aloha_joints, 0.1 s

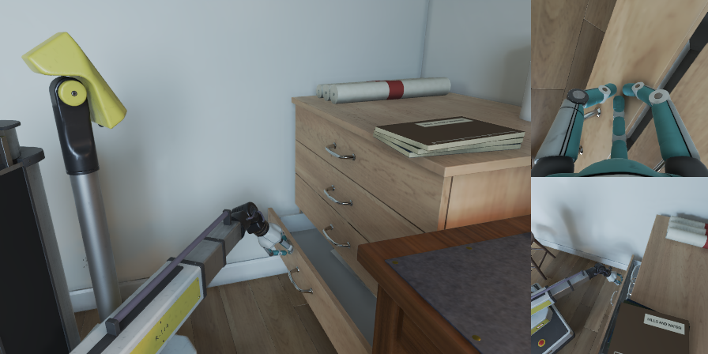R joints -82 109 109 -28 -59 63, 258 765 349, 47 46 -75, 72 29 63, 11, tips 0 -13 146, 12 7 147, -12 6 146. Torso joints 54. Camera 463 -471 1100, -20 91 -35, 98 21 -2
[-1.431, 0.109, 0.109, -0.494, -1.022, 1.100, 0.08, 0.000, -0.013, 0.146, 0.012, 0.007, 0.147, -0.012, 0.006, 0.146, 0.054]

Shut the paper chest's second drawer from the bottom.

[-1.397, 0.131, 0.130, -0.549, -1.066, 1.058, 0.13, 0.000, -0.013, 0.146, 0.011, 0.008, 0.146, -0.014, 0.019, 0.149, 0.054]
